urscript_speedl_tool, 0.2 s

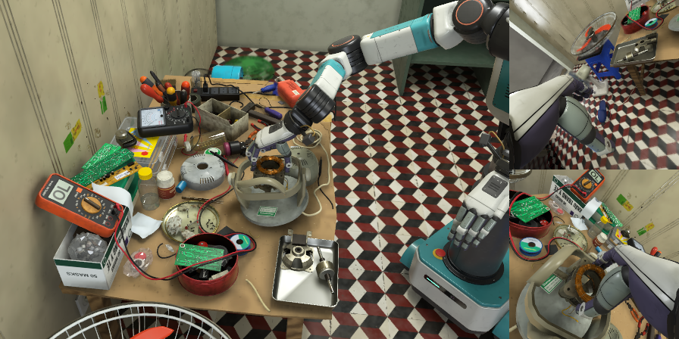R 40 838 1007, 0 100 0, -99 0 12, 72, tips 14 0 123, 24 88 123, 6 87 123, -8 29 65, -17 31 57. L 469 789 746, 1 100 1, 78 -2 62, 93, tips 15 10 122, 21 -103 119, 4 -105 123, -13 -106 119, -28 -102 98. Camera 976, 0 64 76, 100 0 0

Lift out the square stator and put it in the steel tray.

speedl(in_tool([0.000, 0.000, 0.000, 0.00, 0.00, 0.00]), a=5) # right
rq_move(98) # right
set_thumb([0.000, 0.000, 0.000]) # right
set_index([0.000, 0.000, 0.000]) # right
set_middle([0.000, 0.000, 0.000]) # right
set_ring([0.000, 0.000, 0.000]) # right
set_little([0.000, 0.000, 0.000]) # right
speedl(in_tool([0.000, 0.000, 0.000, 0.00, 0.00, 0.00]), a=5) # left
rq_move(0) # left
set_thumb([0.000, 0.000, 0.000]) # left
set_index([0.000, 0.000, 0.000]) # left
set_middle([0.000, 0.000, 0.000]) # left
set_ring([0.000, 0.000, 0.000]) # left
set_little([0.000, 0.000, 0.000]) # left
